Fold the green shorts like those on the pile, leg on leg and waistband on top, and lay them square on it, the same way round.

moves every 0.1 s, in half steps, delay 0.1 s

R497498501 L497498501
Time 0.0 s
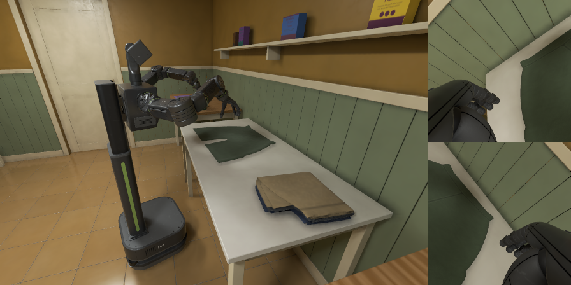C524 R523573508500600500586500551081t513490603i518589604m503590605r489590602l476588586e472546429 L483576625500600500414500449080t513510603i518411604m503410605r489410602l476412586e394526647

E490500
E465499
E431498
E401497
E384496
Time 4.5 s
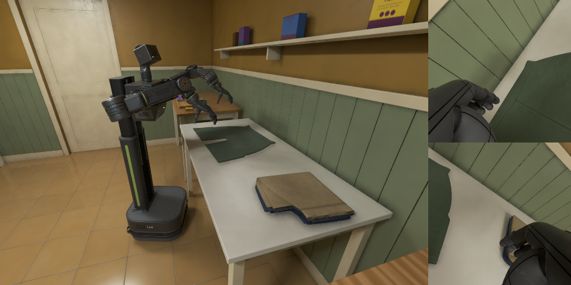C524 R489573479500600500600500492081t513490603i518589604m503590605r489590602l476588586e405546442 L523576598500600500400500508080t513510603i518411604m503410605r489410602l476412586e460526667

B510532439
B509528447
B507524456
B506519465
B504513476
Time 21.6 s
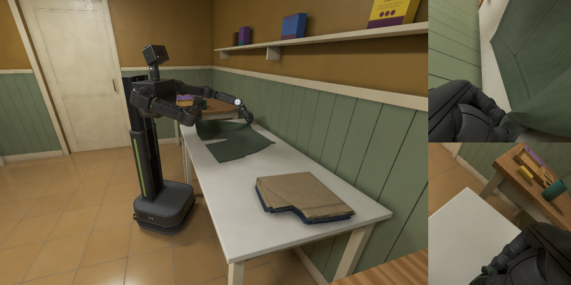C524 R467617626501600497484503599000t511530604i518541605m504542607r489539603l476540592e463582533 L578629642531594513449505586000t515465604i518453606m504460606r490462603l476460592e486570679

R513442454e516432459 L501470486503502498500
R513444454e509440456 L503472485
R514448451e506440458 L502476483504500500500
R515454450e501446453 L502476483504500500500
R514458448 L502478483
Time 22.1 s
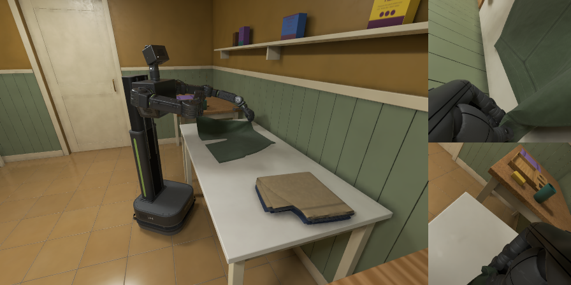C524 R471605616501600497485503599000t511530604i518541605m504542607r489539603l476540592e466568523 L579624638531594515450503586000t515465604i518453606m504460606r490462603l476460592e487567678

R515462450 L502480483503502498500
R515466453 L502482483
R514472455 L501484486
R510476457 L501486486502500499500
R510480460 L500488488
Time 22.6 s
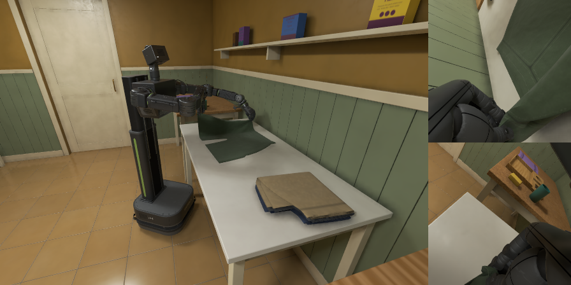C524 R475597605501600497484503599000t511530604i518541605m504542607r489539603l476540592e465561513 L580620635532593517450501587000t515465604i518453606m504460606r490462603l476460592e488565677

R508484466 L500492488502500499500
R508486470 L500494491502502499500
L499496494
R500496491
L496496498
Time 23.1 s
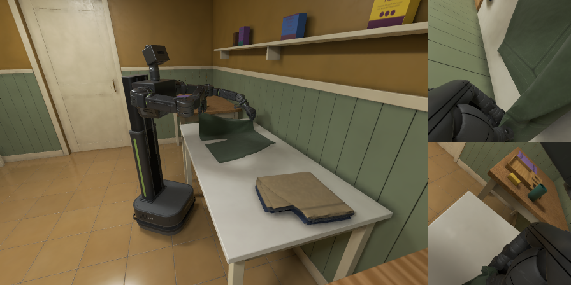C524 R477594599501600497484503599000t511530604i518541605m504542607r489539603l476540592e463560507 L581619633533593518451500587000t515465604i518453606m504460606r490462603l476460592e489565676

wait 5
L496498498
hold
hold
hold
R499488494500498500500 L497490495502500499500
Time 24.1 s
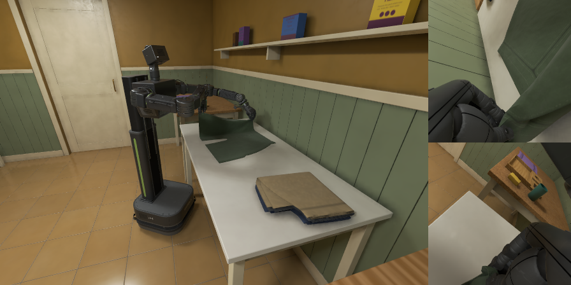C524 R477594599501600497484503599000t511530604i518541605m504542607r489539603l476540592e463560507 L581619633533593518451501587000t515465604i518453606m504461606r490462603l476460592e489565676

R501476490 L500480491
R503464485500496500500 L500472484502500496500
R504456479503496501500e496466484 L502468478
R505452472503494501500e493456479 L503466473502500495500
R508452466 L507464468503498494500
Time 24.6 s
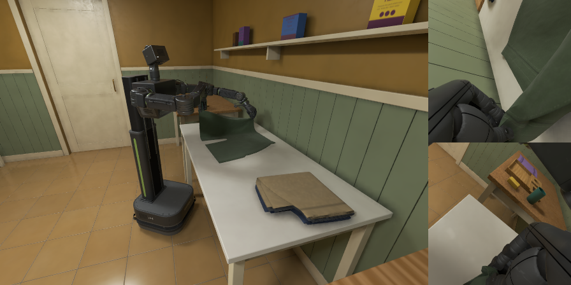C524 R478588596500600498482502598000t511530604i518541605m504543607r489539603l476540592e463557506 L581614630534592519451500587000t515465604i518453606m504461606r490462603l476460592e490563675

R510454460503494501500 L509464463
R510460457503494501500 L509470458504500495500
R512464456e483466470 L509474456
R510470457500496500500e483452473 L511478459503500494500
R511476462500496500500e484460475 L509482463
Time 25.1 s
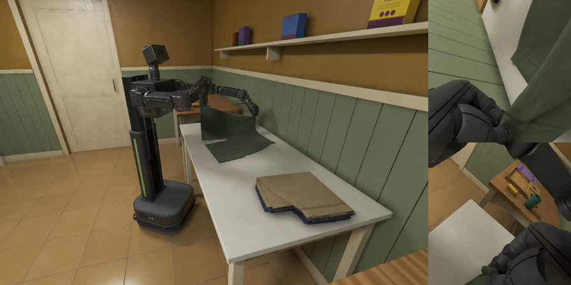C524 R481579587500600500478500598000t511530604i518541605m504543607r489539603l476540592e460551500 L584608622537590521451500587000t515465604i518453606m504460606r490462603l476460592e493560670

R507482468e486478480 L506486469502500495500
R503490480500498500500e491486489 L503492480
R499496489500498500500
L498496497
hold
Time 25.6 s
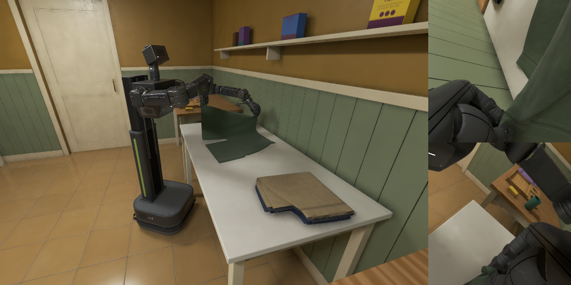C524 R483576582500600500476500597000t511530604i518541605m504543607r489539603l476540592e457544496 L586606617540589522451500587000t515465604i518453606m504461606r490462603l476460592e495560666

hold
hold
hold
hold
R497498499
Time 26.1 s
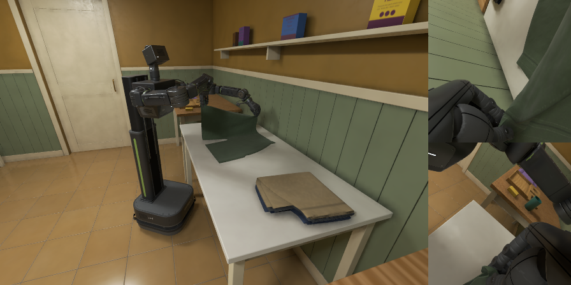C524 R482576582500600500476500597000t511530604i518541605m504543607r489539603l476540592e457544496 L586605617540589522451500587000t515465604i518453606m504461606r490462603l476460592e495560666

hold
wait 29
R496498500 L496498500 B501499500
R495498503 L495498503 B502498500
R494498506 L494498506 B502497500
R493498508 L492498509 B503496500
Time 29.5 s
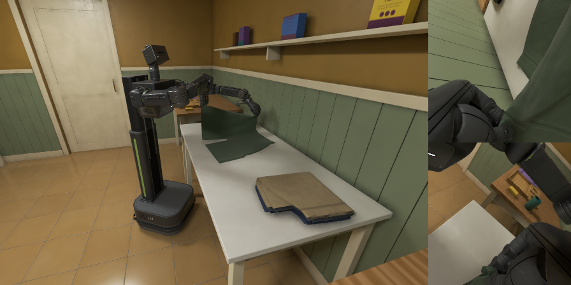C524 R483576582500600500476500597000t511530604i518541605m504543607r489539603l476540592e457544495 L586606617540589522451500587000t515465604i518453606m504461606r490462603l476460592e495560666

R489498513 L489498513 B505495500
R488498516 L488498516 B506494500
R489500518 L490498519 B506493500
R487498521 L487498521 B507492500
R483498523 L484496525 B508492500
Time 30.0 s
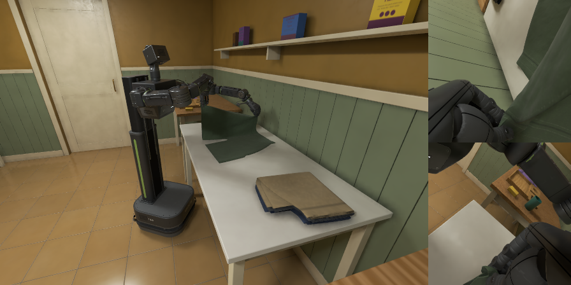C524 R483576582500600500476500597000t511530604i518541605m504543607r489539603l476540592e461544493 L586606617540589522451500587000t515465604i518453606m504461606r490462603l476460592e495560666

R483498526 L484496525 B508491500
R483500528 L483498528 B509490500
R482498529 L482498529 B510489500
R483498530 L483498530e486490524 B510489500
R481498531 L484498532e487494521 B510489500
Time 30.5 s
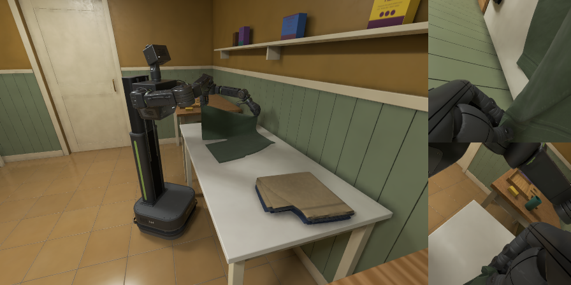C524 R483576582500600500475500597000t511530604i518541605m504543607r489539603l476540592e465543492 L586606616540589522451501587000t515465604i518453606m504461606r490462603l476460592e495560665

R480498534 L481496536e483496526 B511488500
R480498534 L479498537 B512488500
R480500534 L480498534 B511488500
R482498533e509486527 L482496533 B511488500
R478498535e509488527 L480498534 B511487500
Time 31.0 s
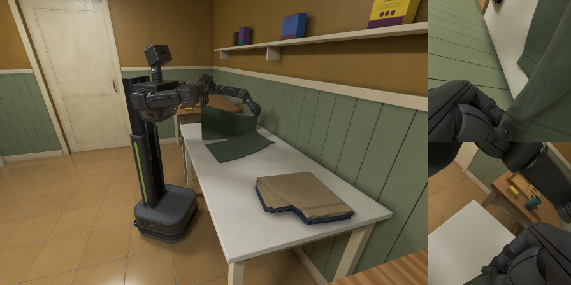C524 R483576582500600500476500597000t511530604i518541605m504543607r489539603l476540592e472541489 L586606617540589522451501587000t515465604i518453606m504461606r490462603l476460592e494559664

R478498535e508488526 L480498534 B511488500
R479498532e509496527 L480498534 B511488500
R482498533e508496526 L482498533 B511489500
R483498530e507496524 L483498530 B510489500
R483498528 L483498528 B509490500
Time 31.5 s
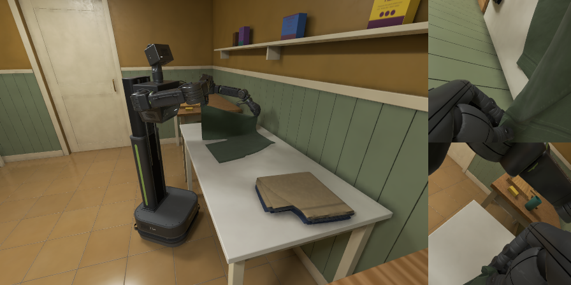C524 R483576582500600500476500597000t511530604i518541605m504543607r489539603l476540592e476539488 L586606617540589522451500587000t515465604i518453606m504461606r490462603l476460592e493558662

R483498528 L483496528 B509490500
R483498526 L483496526 B508491500
R485498522 L486498524 B507492500
R486498520 L487498521 B507493500
R488498519 L489498518 B506493500
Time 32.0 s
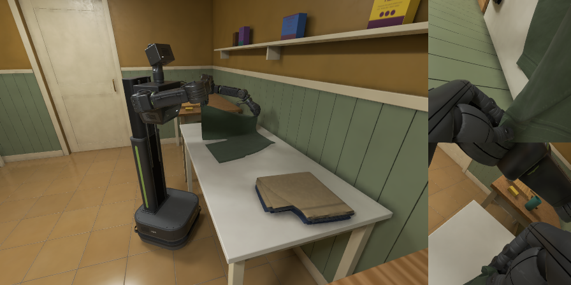C524 R483576582500600500476500597000t511530604i518541605m504543607r489539603l476540592e480538487 L586606617540589522451501587000t515465604i518453606m504461606r490462603l476460592e492558660

R490500515 L490498515 B505494500
R491498512 L491498512 B504496500
R492498509 L492496509 B503497500
R493498508 L494498506 B502498500
L495498503
